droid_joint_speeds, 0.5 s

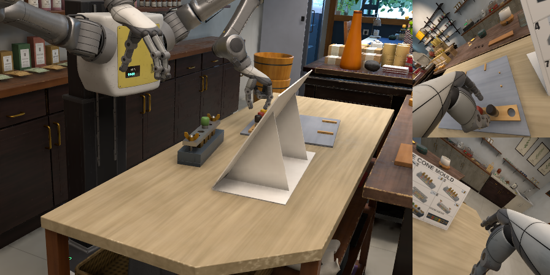R joints 92 103 -74 98 -81 67 -162, 561 -450 1144, 0 0 -100, 100 0 0, 104, tips 9 -10 133, 25 112 135, 6 113 135, -11 113 131. L joints 124 53 -134 144 63 -71 157, 512 200 934, 0 0 -100, -74 -68 0, 21, tips 14 -25 134, 17 -77 136, 7 -47 80, -11 -44 71. Torso joints 649. Base. Camera 1300 -1254 1337, -54 78 -31, 81 58 4

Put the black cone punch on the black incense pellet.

[0.00, 0.00, 0.00, 0.00, 0.00, 0.00, 0.00, 0.00, 0.000, 0.000, 0.000, 0.000, 0.000, 0.000, 0.000, 0.000, 0.000, 0.000, 0.000, 0.000, -0.04, 0.01, 0.02, 0.00, -0.02, -0.03, 0.00, 0.79, 0.000, 0.000, 0.000, 0.000, 0.000, 0.000, 0.000, 0.000, 0.000, 0.000, 0.000, 0.000, 0.000, 0.000, 0.000, 0.000]
